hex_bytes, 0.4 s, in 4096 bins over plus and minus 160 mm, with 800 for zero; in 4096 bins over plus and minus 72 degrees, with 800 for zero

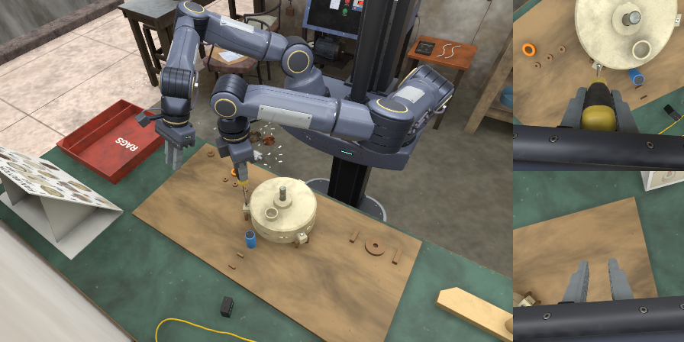R -268 627 601, -24 94 -25, -72 0 69, 24. L -78 603 538, 0 100 0, 34 0 -94, 29. Base. Camera 1673, -5 75 66, 100 7 0

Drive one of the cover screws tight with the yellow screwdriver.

800800800800800800C867FF80979A80C7FC69CFFB800800800
